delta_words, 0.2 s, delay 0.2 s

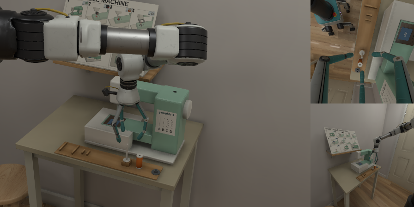R -54 820 1280, 0 100 0, 62 -1 79, 72, tips 0 -40 200, 37 21 200, -39 22 200. Base. Camera 1757, 3 47 88, 100 -6 0

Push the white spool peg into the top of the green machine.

R right 4 down 11 near 3 cw 1 close 37t500520500i483490500m518490500 B500500500
